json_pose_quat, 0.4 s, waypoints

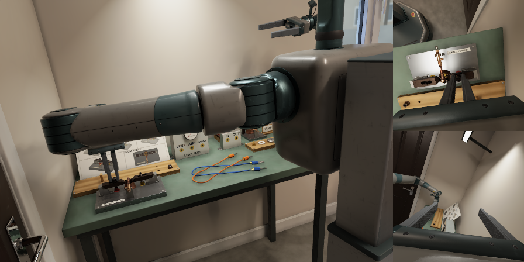R 549 -245 562, 34 94 -7, 91 -30 28, 128. L 574 524 80, 0 -1 -100, 20 98 -1, 17. Base. Camera -408 618 546, 85 -41 -32, -46 -88 -10
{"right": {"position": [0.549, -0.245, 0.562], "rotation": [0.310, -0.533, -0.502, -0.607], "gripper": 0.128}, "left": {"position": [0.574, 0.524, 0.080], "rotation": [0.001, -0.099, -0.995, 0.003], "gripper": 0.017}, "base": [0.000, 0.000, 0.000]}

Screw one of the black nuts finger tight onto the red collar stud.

{"right": {"position": [0.550, -0.245, 0.562]}, "left": {"position": [0.574, 0.525, 0.081], "rotation": [0.001, -0.097, -0.995, 0.002], "gripper": 0.032}}
